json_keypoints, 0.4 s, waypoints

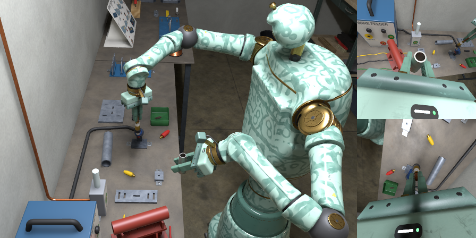R 569 -125 226, 0 0 -100, 88 47 0, 8. L 474 228 311, 76 -32 -57, -39 -92 0, 24. Base. Camera 634 945 1067, -17 -77 -62, -98 17 5
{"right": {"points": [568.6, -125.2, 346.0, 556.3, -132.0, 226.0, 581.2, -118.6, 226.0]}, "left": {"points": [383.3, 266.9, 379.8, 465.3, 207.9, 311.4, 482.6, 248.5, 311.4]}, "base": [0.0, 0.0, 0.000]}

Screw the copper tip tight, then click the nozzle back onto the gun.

{"right": {"points": [568.7, -125.6, 346.4, 559.3, -122.0, 226.4, 578.1, -129.6, 226.5]}, "left": {"points": [382.4, 266.8, 380.4, 466.4, 212.4, 311.9, 479.8, 243.9, 312.0]}, "base": [0.5, 0.0, -0.001]}
